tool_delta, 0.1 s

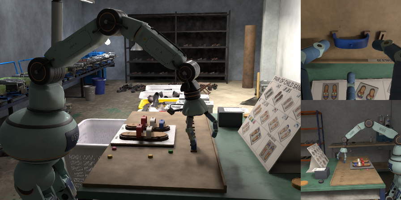R 181 377 1099, 18 98 -2, 58 -9 81, 89, tips 0 -52 147, 45 26 147, -45 26 146. Base. Camera 1299, 0 21 98, 100 1 0

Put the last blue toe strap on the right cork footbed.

R504499517500500500501t500499500i500500500m500500500 B500500500
